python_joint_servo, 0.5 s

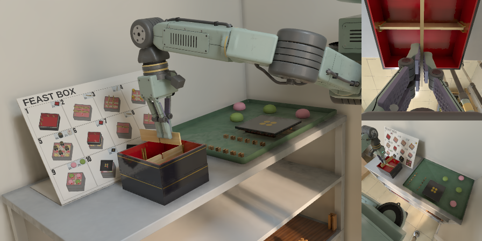R joints -102 109 81 92 -110 -102 4, 523 409 157, -8 -1 -100, 4 -100 0, 3. Torso joints 618. Base. Camera -222 1027 458, 71 -64 -28, -69 -72 -10
arm.servo_j([-1.773, 1.910, 1.412, 1.611, -1.916, -1.783, 0.076])
arm.gripper.move(0.003)
torso.move(0.618)
base.move(0.000, 0.000, 0.000)

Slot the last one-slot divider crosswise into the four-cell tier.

arm.servo_j([-1.777, 1.900, 1.418, 1.625, -1.904, -1.773, 0.074])
arm.gripper.move(0.000)
